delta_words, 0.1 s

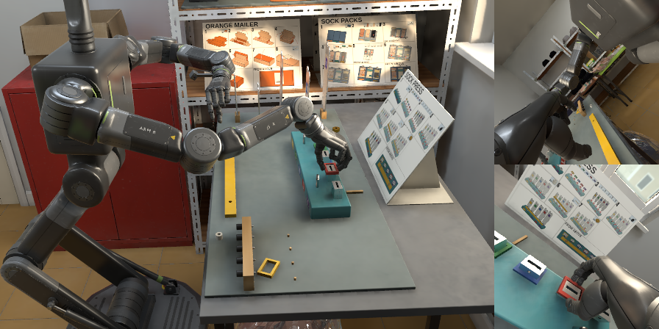R 221 715 1267, 1 100 1, 100 -2 5, 32, tips 15 22 124, 24 69 125, 6 69 125, -10 43 56, -22 42 51. L -122 622 1442, 7 83 -55, 18 53 83, 48, tips 15 -4 125, 15 -90 126, 6 -44 74, -10 -40 66, -21 -39 60. Base. Camera 807, -2 48 87, 100 4 0

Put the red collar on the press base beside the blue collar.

R down 18 tipaway 0 close 15t501518495i499491498m500493498r500499500l501500500 L right 0 close 1t500500500m500500500r500500500l500500500 B500500500
